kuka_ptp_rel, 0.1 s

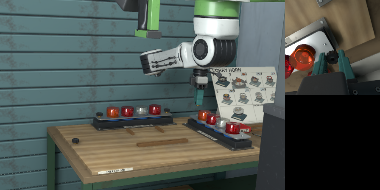R joints -11 75 81 76 -73 -95 -137, 817 -271 123, 1 0 -100, 96 -27 1, 26. Torso joints 483. Base. Camera -745 737 511, 89 -41 -20, -41 -91 5

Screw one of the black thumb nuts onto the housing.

PTP_REL {A1 -0.49, A2 -0.34, A3 -0.14, A4 1.12, A5 0.29, A6 -0.59, A7 -3.48}
GRIP(14.6)
